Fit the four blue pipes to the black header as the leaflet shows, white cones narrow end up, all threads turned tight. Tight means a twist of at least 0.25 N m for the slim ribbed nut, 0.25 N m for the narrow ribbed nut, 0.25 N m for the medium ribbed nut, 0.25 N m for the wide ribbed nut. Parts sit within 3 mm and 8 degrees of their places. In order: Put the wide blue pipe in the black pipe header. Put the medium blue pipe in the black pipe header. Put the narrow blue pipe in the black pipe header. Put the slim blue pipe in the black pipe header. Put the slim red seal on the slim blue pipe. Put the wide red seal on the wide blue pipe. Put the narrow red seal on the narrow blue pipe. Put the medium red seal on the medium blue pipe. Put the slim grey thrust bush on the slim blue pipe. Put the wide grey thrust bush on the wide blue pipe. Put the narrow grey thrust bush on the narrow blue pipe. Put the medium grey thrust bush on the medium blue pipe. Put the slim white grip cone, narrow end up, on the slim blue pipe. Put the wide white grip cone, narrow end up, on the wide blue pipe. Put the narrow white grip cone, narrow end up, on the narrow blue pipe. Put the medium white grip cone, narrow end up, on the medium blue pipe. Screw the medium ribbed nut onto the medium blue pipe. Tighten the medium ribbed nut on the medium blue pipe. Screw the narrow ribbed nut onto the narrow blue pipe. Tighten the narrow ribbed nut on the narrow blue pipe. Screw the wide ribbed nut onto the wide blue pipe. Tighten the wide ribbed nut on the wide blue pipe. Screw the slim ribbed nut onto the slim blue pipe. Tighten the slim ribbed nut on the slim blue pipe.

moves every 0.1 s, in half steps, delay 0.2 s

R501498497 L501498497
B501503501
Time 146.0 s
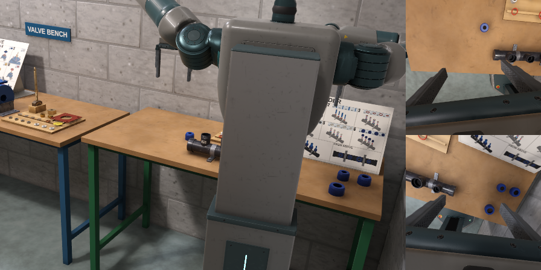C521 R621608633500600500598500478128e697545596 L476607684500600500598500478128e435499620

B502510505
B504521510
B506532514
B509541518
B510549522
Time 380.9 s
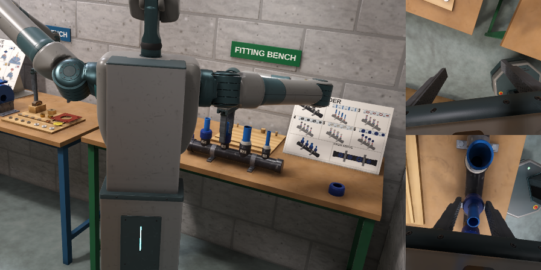C521 R537660651500600500464500407057e617595624 L345642682500600500600500507128e324534609

R500498498500346500500e500496502
R500498498500346500500
R500498498500346500500
R500500498500348500500
R500500498500348500500e500494502
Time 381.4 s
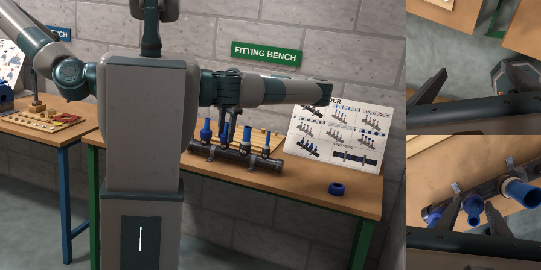C521 R537660651500600500564500423057e617594624 L345642682500600500600500507128e324534609

R502500498500348500460
R502498498500380500460
R502498500502426500460
R498498500502468500490
R498498500502492500490
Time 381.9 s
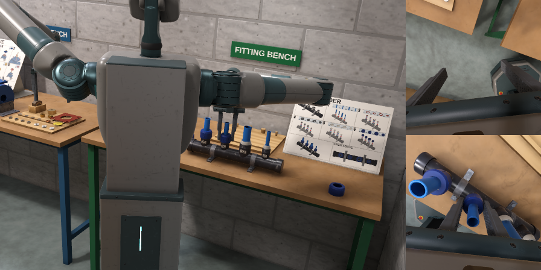C521 R537660651500600500600500510045e617593623 L345642682500600500600500507128e324534609

R498498500500530500490
R498498500500578500500
R498498500500618500500e498500504
R498498500500642500500
R498498500500650500500
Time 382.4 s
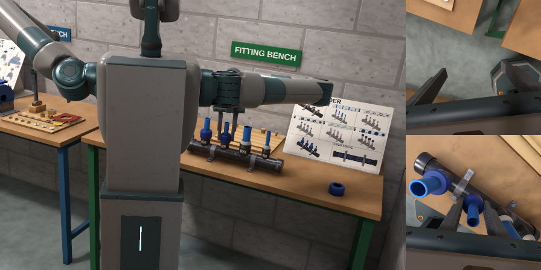C521 R537660651500600500600500496045e617594623 L345642682500600500600500507128e324534609

R498498500500652500500
R498498500500652500500
R498498500500652500500e500504502
R498498500500654500500
R498498500500654500500
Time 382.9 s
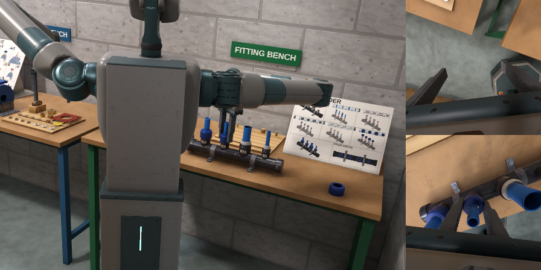C521 R537660651500600500550500413045e617594623 L345642682500600500600500507128e324534609

R498498498502654500500e498498504
R498498498502652500500
R498498498500652500500
R498498498500652500500
R498498498500654500500
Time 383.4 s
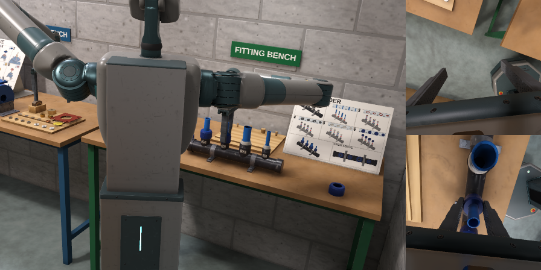C521 R537660651500600500451500413045e617595623 L345642682500600500600500507128e324534609

R498498498500654500500
R498498498500654500500e496502504
R498498498500652500500
R498498498500652500500
R498498498500652500500
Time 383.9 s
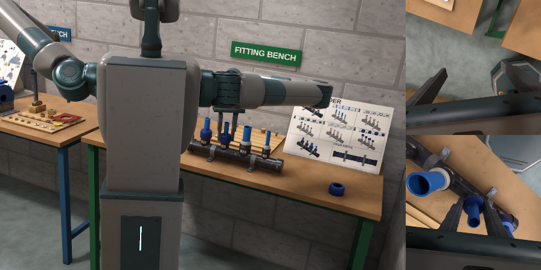C521 R537661651500600500400500499045e617596623 L345642682500600500600500507128e324534609

R498498498500652500500
R498498498500640500500e496504504
R498498498500620500500
R498498498500584500500
R498498500500550500500
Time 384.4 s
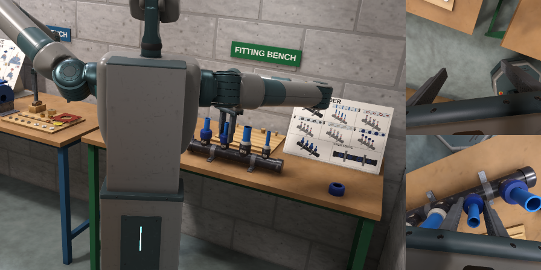C521 R537661651500600500445500584046e617597623 L345642682500600500600500507128e324534609

R500498500502526500500
hold
hold
hold
R500498500500506500512
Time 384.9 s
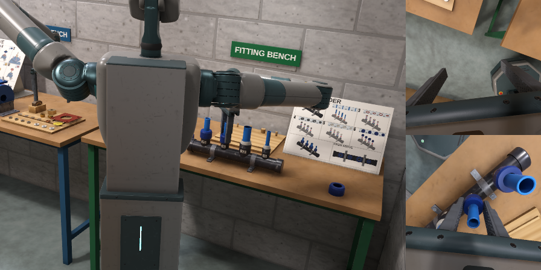C521 R537661651500600500470500595045e617597623 L345642682500600500600500507128e324534609

hold
hold
hold
R500494498
R500482498
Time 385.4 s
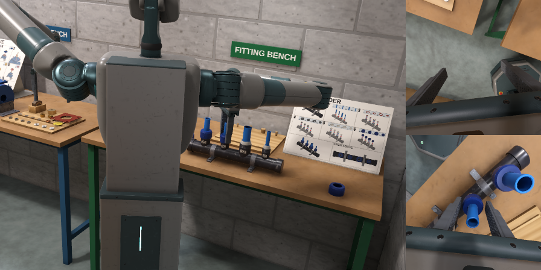C521 R537661651500600500472500596057e617597623 L345642682500600500600500507128e324534609

R500462498
R500430498
R504402496500496500500
R513384489500486500500e506444498
R529382480500472500500
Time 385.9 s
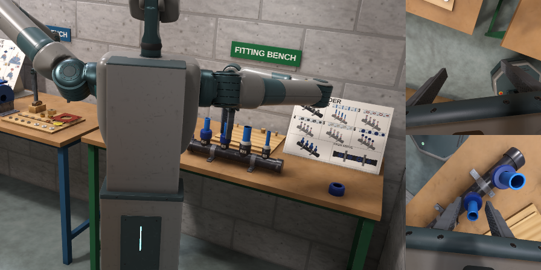C521 R537652651500600500472500596057e617593624 L345642682500600500600500507128e324534609

R557398464500458500500
R586424447500448500517
R609452436500442500500
R623476429500436500500
R627494426500430498500
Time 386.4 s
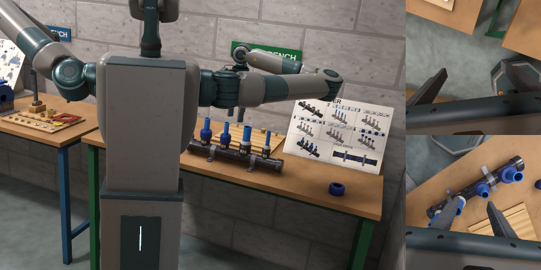C521 R546634646500600500450500587074e621585616 L345642682500600500600500507128e324534609

R629508424500424498500
R627518424500418498500
R627526424500416498500e507484301
R627532424500412498500e492486310
R627536424500412498500e480492319
